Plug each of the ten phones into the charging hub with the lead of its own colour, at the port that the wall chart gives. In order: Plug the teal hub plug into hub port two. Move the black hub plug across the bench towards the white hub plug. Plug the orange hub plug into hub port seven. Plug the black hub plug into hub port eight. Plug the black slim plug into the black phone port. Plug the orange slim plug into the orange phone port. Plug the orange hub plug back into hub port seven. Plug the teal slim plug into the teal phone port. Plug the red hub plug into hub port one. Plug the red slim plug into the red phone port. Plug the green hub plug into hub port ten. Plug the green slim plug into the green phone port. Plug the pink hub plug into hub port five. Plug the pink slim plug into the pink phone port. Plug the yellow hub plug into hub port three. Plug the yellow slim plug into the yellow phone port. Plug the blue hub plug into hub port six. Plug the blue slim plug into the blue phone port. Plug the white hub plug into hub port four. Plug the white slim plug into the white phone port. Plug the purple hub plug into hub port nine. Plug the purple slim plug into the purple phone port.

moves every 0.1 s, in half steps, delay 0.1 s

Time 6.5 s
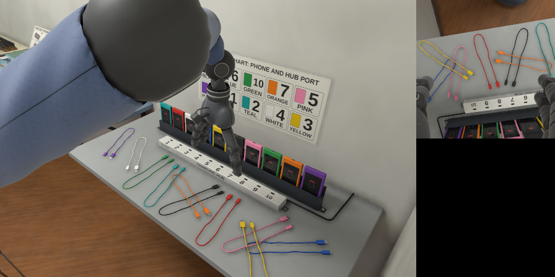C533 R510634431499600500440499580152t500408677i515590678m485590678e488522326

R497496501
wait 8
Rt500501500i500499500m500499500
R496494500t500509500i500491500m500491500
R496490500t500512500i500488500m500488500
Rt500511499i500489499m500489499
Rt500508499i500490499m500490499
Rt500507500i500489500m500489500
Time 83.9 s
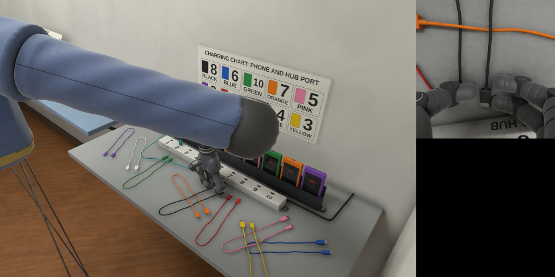C533 R509706474512599500449506586018t500479658i515519660m485520660e522578378

hold
Rt500504500i500496500m500496500
R497498501t500505500i500495500m500495500
Rm500495500
Rt500504500i500495500m500495500
Ri500496500m500495500
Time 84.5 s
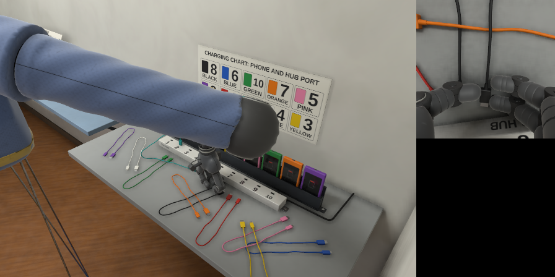C533 R509706474512599500449506586010t500483658i515515660m485516660e522578378

Rt500498500i500495500m500501500
Ri500495500m500500499
Ri500495500
Ri500495500
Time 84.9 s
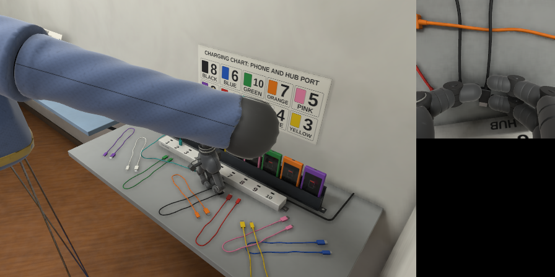C533 R509706474512599500449506586008t500482658i515510660m485515660e522578378

Rt500501500i500500499
Rt500505498i500498498m500497498
Rt500509496i500496497m500494497
Rt500510495i500493496m500492497
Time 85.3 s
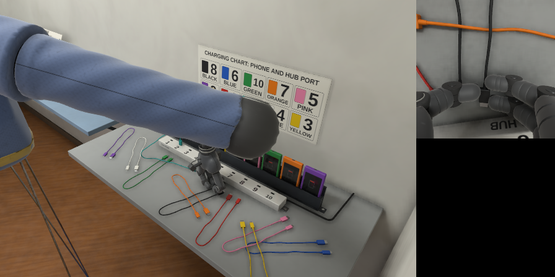C533 R509706474512599500449506586007t500482658i515509660m485515660e522578378

hold
hold
hold
Ri500492496
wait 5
R492484502
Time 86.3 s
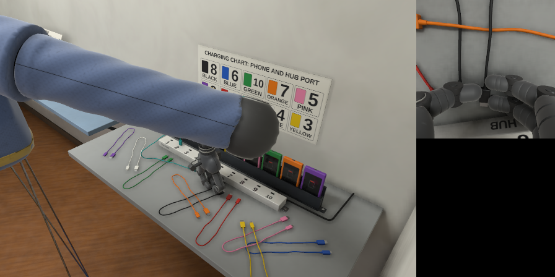C533 R509706474512599500449506586006t500483658i515508661m485514660e522578378

R483468506500498500500
R457450515500484500500
R434444521501464503500
R423456519500436504500
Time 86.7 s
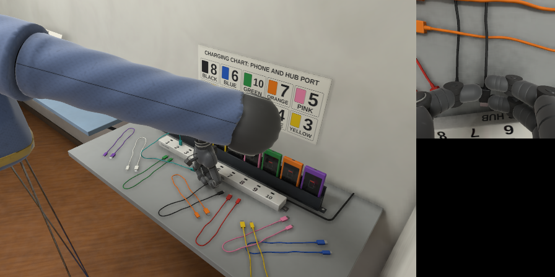C533 R503699476512599501442506581006t500483658i515508661m485514660e522576379

R423474512501414507500e503486495
R427490503502404505500e501492487
R436496499503402504500e501494482
R440498497503400504500e501494482
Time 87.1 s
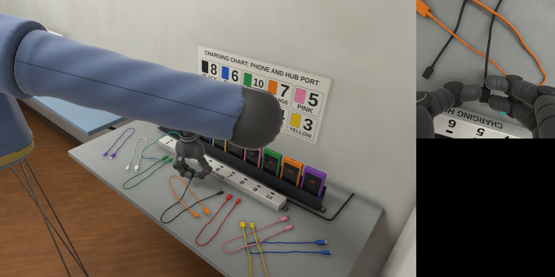C533 R488695479506600508406503533006t500483658i515508661m485514660e523573379

R442496493504400502500e500492484
R441496490504400500500
R441498486504402497500
R439500482504402497500
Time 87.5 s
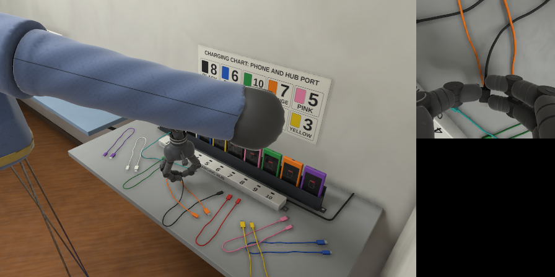C533 R476695477498599511407502463006t500483658i515508661m485514660e523572377

R438502480504402497500e501496494
R433508468504404497500e499498493
R431514460502412496500e498506495
R438532459501440498500e494522490
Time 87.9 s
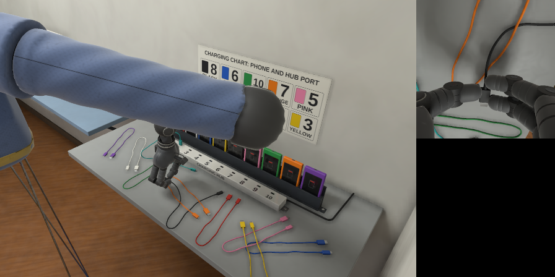C533 R463696472492599511453506412006t500483658i515508661m485514660e523572377

R454544468500470500500e491528495
R471540477500488500500e491526491
R485528490
hold
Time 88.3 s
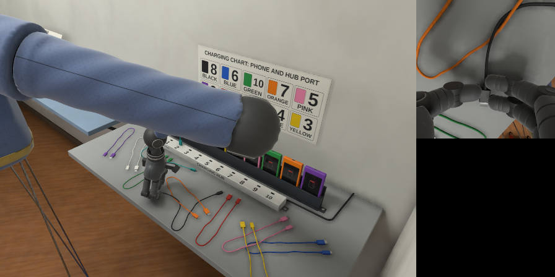C533 R455704466491599510473507404006t500483658i515508661m485514660e522577377

R496502498
hold
hold
Rt500510495m500492496
Rt500506496i500497496m500495497
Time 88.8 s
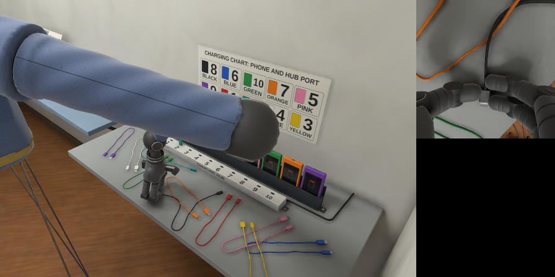C533 R455705465491599510473507404006t500483658i515508661m485514660e521578376

Rt500500499i500505498m500501499
Rt500496500i500510499m500504500
Rt500495501i500511500m500505500
Ri500508501
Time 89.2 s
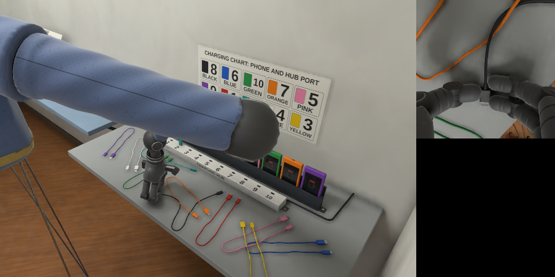C533 R455705465491599510473507404011t500482658i515514659m485517660e521578376

Ri500503501m500502500
hold
hold
hold
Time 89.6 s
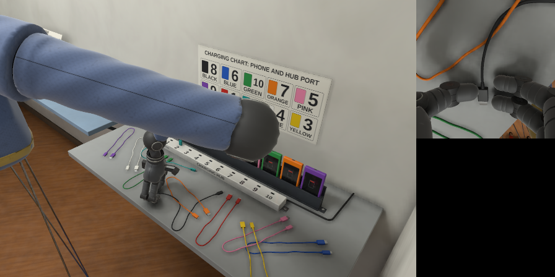C533 R455705465491599510473507404018t500479659i515520660m485519660e521578376

R495474502
R492450502
R483430506
R475424509
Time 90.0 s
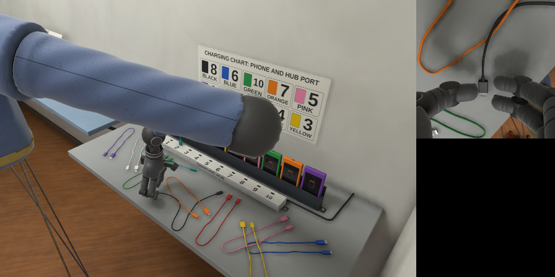C533 R454699465491599510473507404018t500479659i515519660m485519660e522576376

R473438508e508468523
R479460505e505478516
R486482504
R495492502
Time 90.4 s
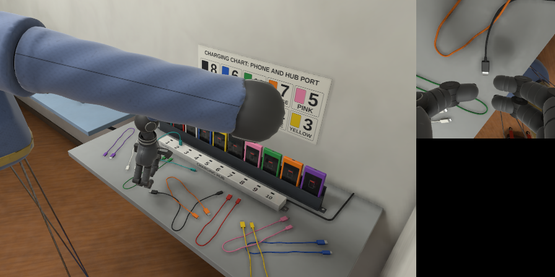C533 R449688467491599510473507404018t500479659i515519660m485519660e524570380

hold
hold
R504488493498504499500
R513478484498514499500
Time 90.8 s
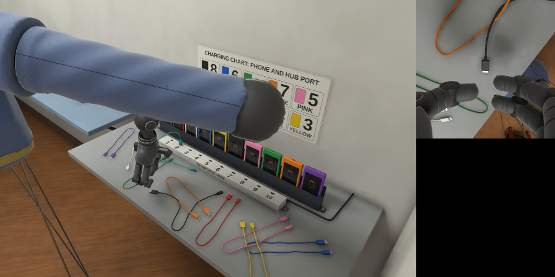C533 R450687467491599510472507404018t500479659i515519660m485519660e524570380

R527474472497542501500
R540478460496570503500
R548484458494590503500e496478429
R547488460492598502500
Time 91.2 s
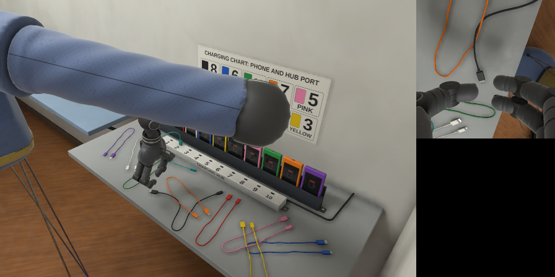C533 R457683460493599510440504420018t500479659i515519660m485519660e524567371

R546490466492602502500
R544490470492602502500
R542492470492602502500e495486459
R542494470493604501500e495484468
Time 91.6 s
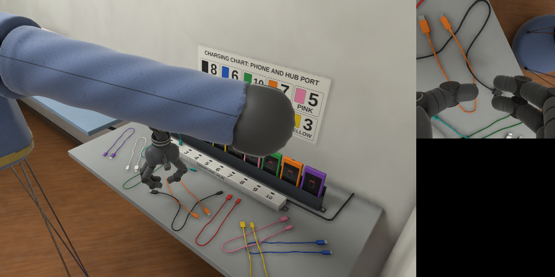C533 R467682453497600507402499481018t500479659i515519660m485519660e523564361

R542494473493602501500
R542496473493602501500
R541496475494602499500
R541496479494604499500e496490482
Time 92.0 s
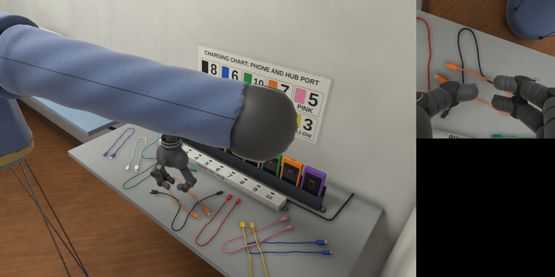C533 R476681447500600503415499553018t500479659i515519660m485519660e522562354

R541498479493602496500
R542498482493602496500
R541500484494602494500
R543500485494602494500e499494493
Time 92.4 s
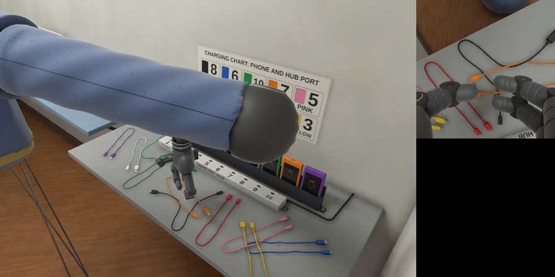C533 R486681443502600497473504596018t500479659i515519660m485519660e521560352

R543502487495602493500
R543504489493602492500
R542506494493600492500
R541510495493594492500e503498511
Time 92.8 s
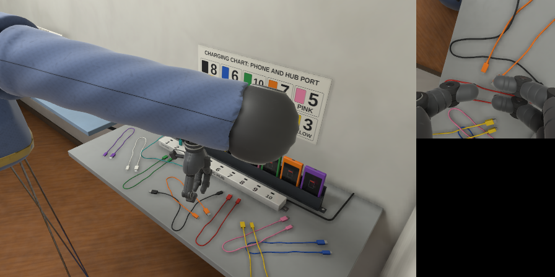C533 R496682440502600490545508589018t500479659i515519660m485519660e521560351

R537514500495580493500e508478523
R531518501497562494500e511464526
R521518503498536495500e507476520
R511518501499514497500
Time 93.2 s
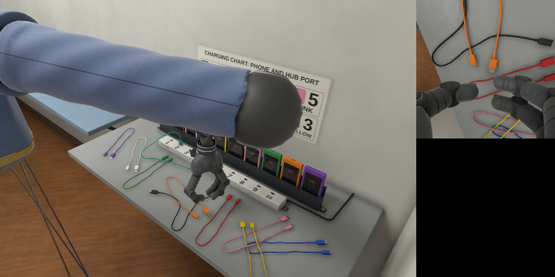C533 R504687440500599486584508553018t500479659i515519660m485519660e523557356

R502510501
hold
R497496501
hold
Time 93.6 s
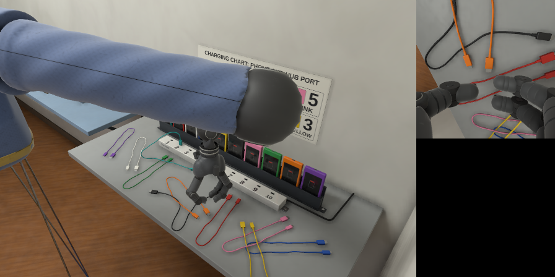C533 R505689440500599486586507551018t500479659i515519660m485519660e523556358

R496500503
R493506508501500498500
R491516513
R485532519
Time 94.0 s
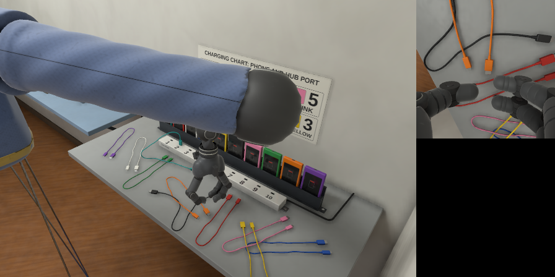C533 R504690441500599486586507551018t500479659i515519660m485519660e523557358

R482546524
R486550522501502498500
R490544515e499526518
R493530505e500514509
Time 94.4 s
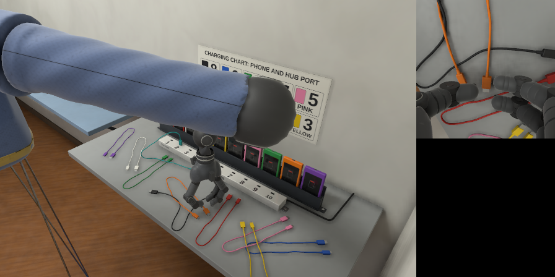C533 R502700445501599486586506550018t500479659i515519660m485519660e524563365

R496518503
hold
R496500500
hold
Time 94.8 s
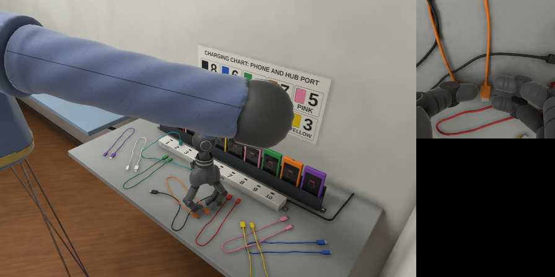C533 R501704446501599486586506550018t500479659i515519660m485519660e524565367

hold
hold
R498500499502498501500
R498504499504498502500
R498508499
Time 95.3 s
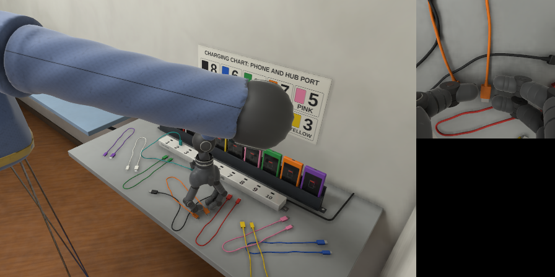C533 R501704446501599487586506551018t500479659i515519660m485519660e523565366

R497506501
R497506501
R497504501
R498506499
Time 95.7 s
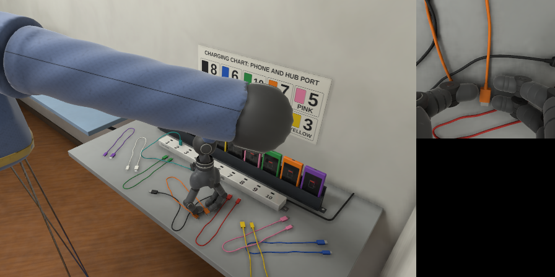C533 R501706446500599488586506551018t500479659i515519660m485519660e523566366

R498496499
R496494498i500501501
hold
hold
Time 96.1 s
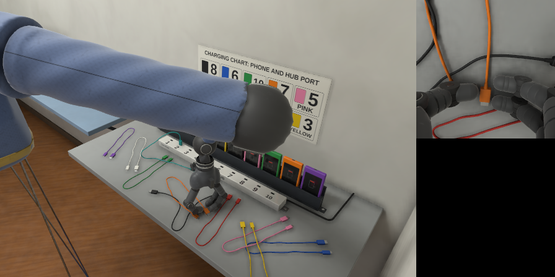C533 R501706445500599488586506551018t500479659i515519660m485519660e523566365

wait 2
Rt500505500i500495500m500495500
hold
R497498501t500505500i500495500m500495500
Rt500504500i500495500m500495500
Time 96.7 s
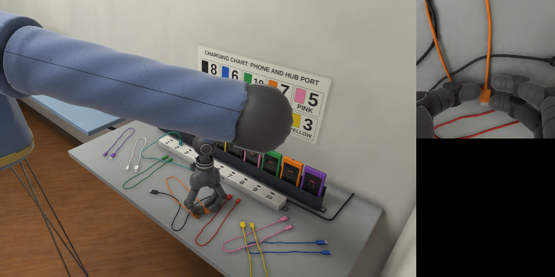C533 R501706446500599488586506551010t500483659i515515660m485516660e523566365

Rt500499500i500495500m500500499
Ri500495500
Ri500495500m500500499
Rt500502499i500499499m500498500
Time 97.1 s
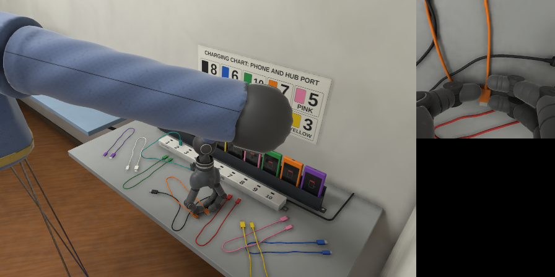C533 R501706446500599488586506551008t500482659i515510660m485515660e523566365

Rt500504498i500499498m500497499
hold
Ri500499499m500497499
Rt500504499i500498499
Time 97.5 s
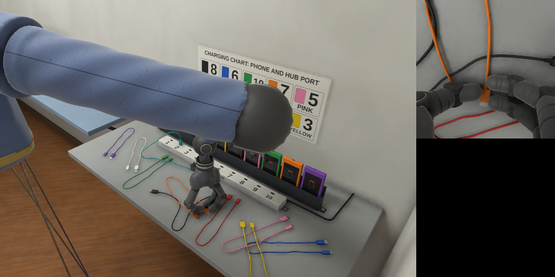C533 R501706446500599488586506551007t500483658i515510660m485515660e523566366

Rm500496499
Rt500505498i500497499
hold
Rt500506497i500496498m500494498
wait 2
Rt500507496i500495497m500493497
hold
Rt500508496i500494497m500492497
hold
Rt500509495i500493496m500492496
R498492499t500510495m500491496
R497476501t500510494i500492495
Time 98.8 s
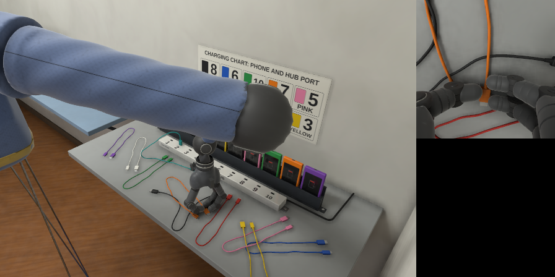C533 R501706446500599488586506551006t500484659i515510660m485515660e523566366

R504458509507502499500t500511494m500490495
R517442523517502498500i500491495
R528444532531508494500
R530464537547520489500
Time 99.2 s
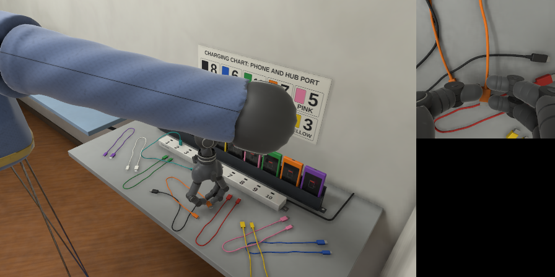C533 R504697449501600496586501550006t500484659i515510660m485515661e523563360

R529484534556532485500e461498364
R526492532560538487500e453506369
R523492533559538489500e452512380
R521494532558538491500e454518401
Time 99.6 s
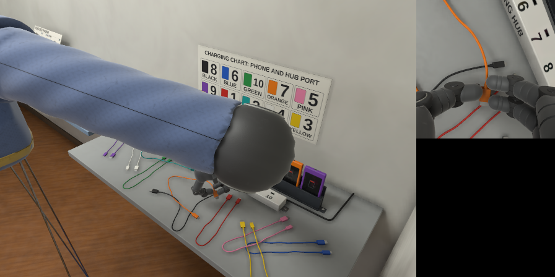C533 R511694457513594531594479525006t500484659i515510660m485515661e516562337

R518494530557538493500e459522425
R517492528554536493500
R517492528553536495500
R515490531555534496500
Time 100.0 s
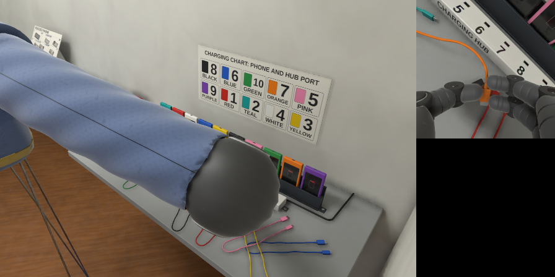C533 R515692465529577557595471490006t500484659i515510660m485515661e509566323

R516490534557534497500
R516488536558534498500
R519486540559534496500
R520484547562532495500e490606556
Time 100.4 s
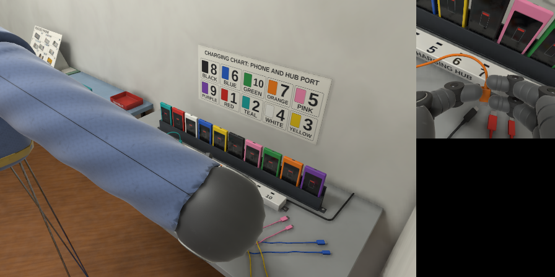C533 R520689472545552573589481458006t500484659i515510660m485515661e506577322

R521480553563532494500e487618573
R522480556553526491500e487610577
R523484554538520489500e485592572
R520492543523512492500e491560554
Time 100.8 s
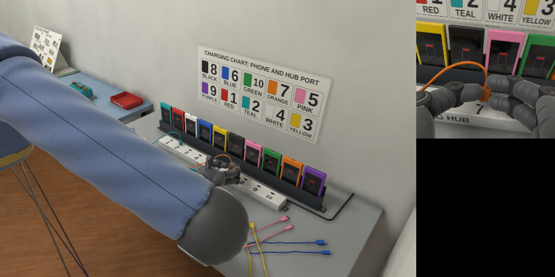C533 R526685483561522576579498438006t500484659i515510660m485515661e504597335

R513502530
R506504515504504497500
hold
hold
